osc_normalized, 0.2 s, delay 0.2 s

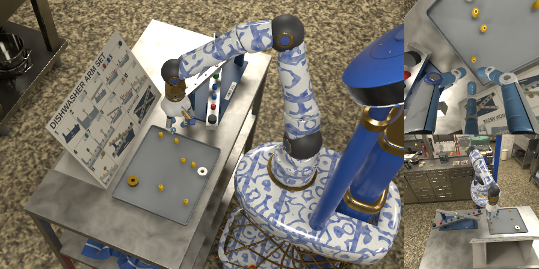R 454 21 100, -1 0 -100, 91 42 -1, 24, tips 0 -20 147, 17 10 147, -17 10 147. Base. Camera 82 837 1360, 18 -53 -83, -93 -37 3

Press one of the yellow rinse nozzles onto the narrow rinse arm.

[-0.002, -0.003, -0.075, 0.001, -0.003, 0.030, 0.67, 0.000, 0.000, 0.000, 0.000, 0.000, 0.000, 0.000, 0.000, 0.000, 0.000, 0.000, 0.000]
